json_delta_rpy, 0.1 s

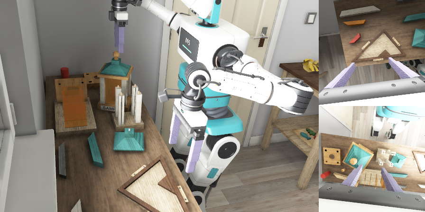R 415 -147 348, 0 0 -100, 0 100 0, 72. L 346 498 235, 6 0 -100, 2 -100 0, 128. Base. Camera 671 1169 816, -29 -82 -49, -95 30 8

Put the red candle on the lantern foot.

{"right": {"position": {"x": 0.0, "y": 0.4, "z": 0.0}}, "left": {"position": {"x": -0.1, "y": 0.4, "z": 0.0}}, "base": {"forward": 0.0, "left": 0.0, "turn_left": -1.6}}
